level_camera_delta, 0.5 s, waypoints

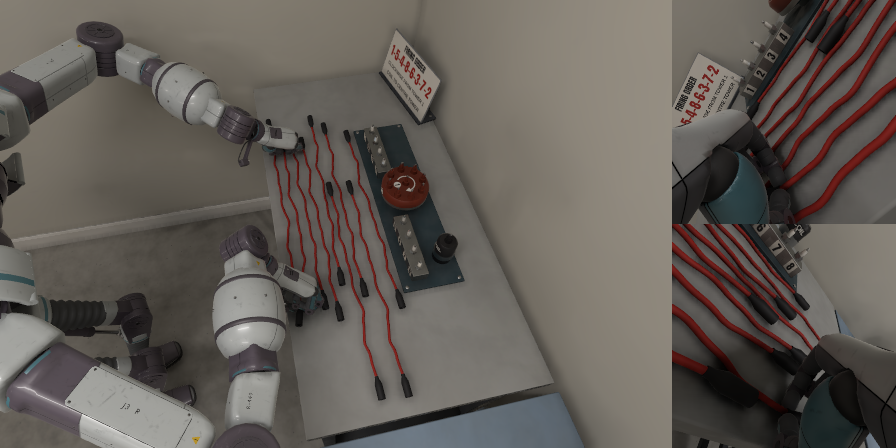R -96 1032 374, -2 92 -39, 100 -1 -8, 0, tips 24 47 132, 27 71 134, 9 55 79. L -173 1031 924, -6 92 39, -98 2 -19, 0, tips 24 -47 132, 27 -71 135, 9 -56 79. Base. Camera 1835, 0 85 53, 100 0 0

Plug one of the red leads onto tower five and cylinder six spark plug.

R517456500534479485501t502509497i502492496m500502498 L516465495467511478500t503488494i502513493m500500500 B500500500
